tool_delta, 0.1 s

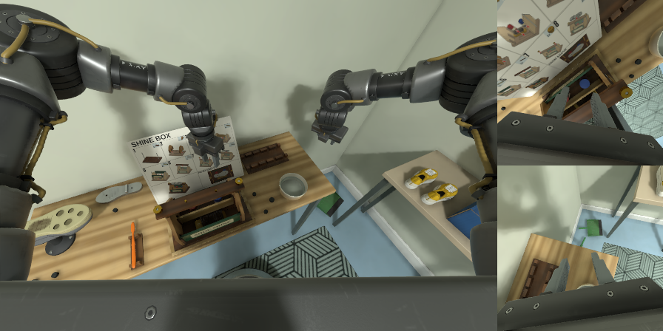R 315 511 515, 32 87 38, 77 0 -64, 42. L -138 509 400, 0 100 0, 87 0 -49, 42. Base. Camera 1555, 0 80 60, 100 0 0

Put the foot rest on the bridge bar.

R500500499 L482489504500500480500 B500500500
